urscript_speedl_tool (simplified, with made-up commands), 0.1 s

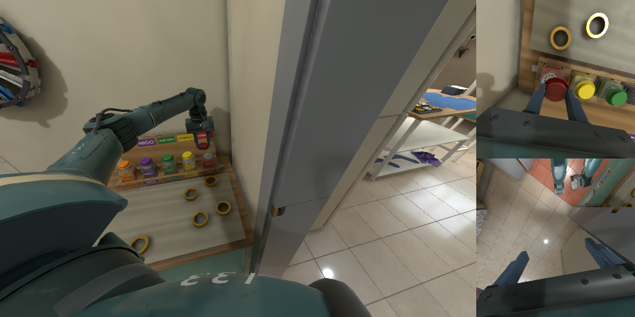R 354 101 86, 0 100 0, -88 0 48, 110. L -158 415 593, -1 100 -1, -97 -1 -24, 38. Base. Head 29 40. Camera 1392, 0 65 76, 100 0 0

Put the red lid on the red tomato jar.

right: speedl(in_tool([0.000, 0.000, 0.000, 0.00, 0.00, 0.00]), a=5)
right: rq_move(0)
left: speedl(in_tool([-0.014, -0.028, 0.092, 0.00, 0.00, 0.00]), a=5)
left: rq_move(189)
set_base([0.000, 0.000, 0.00])
set_head([0.00, 0.00])
